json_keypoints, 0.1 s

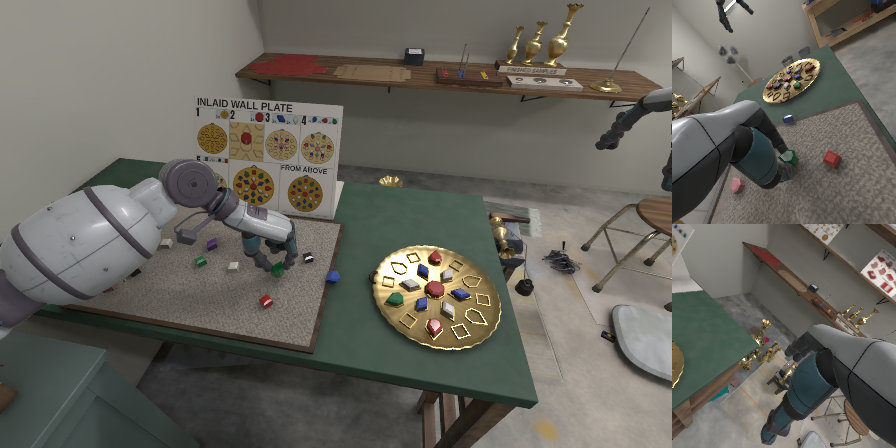R 643 -613 1140, 0 0 -100, 100 0 0, 119, tips 21 -13 152, 30 130 154, 6 130 155. L 664 71 912, 1 -4 -100, -6 100 -4, 7, tips 21 -38 153, 23 -77 155, 9 -54 89. Base. Camera 206 -9 1433, 74 -8 -67, -11 -99 0
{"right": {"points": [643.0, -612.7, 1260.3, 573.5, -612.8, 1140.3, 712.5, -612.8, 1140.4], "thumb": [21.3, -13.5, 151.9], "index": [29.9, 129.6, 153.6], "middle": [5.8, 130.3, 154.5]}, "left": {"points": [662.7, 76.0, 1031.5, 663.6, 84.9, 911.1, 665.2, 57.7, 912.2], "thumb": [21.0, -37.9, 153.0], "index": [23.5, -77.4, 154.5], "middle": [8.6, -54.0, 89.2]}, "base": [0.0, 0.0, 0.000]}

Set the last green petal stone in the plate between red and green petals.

{"right": {"points": [643.2, -612.7, 1260.2, 573.7, -612.8, 1140.2, 712.7, -612.8, 1140.2], "thumb": [21.3, -13.4, 152.0]}, "left": {"points": [663.3, 75.4, 1031.9, 663.8, 80.7, 911.6, 665.1, 60.8, 912.4], "thumb": [22.1, -48.8, 150.3], "index": [24.6, -67.0, 151.5], "middle": [8.7, -54.0, 85.1]}}
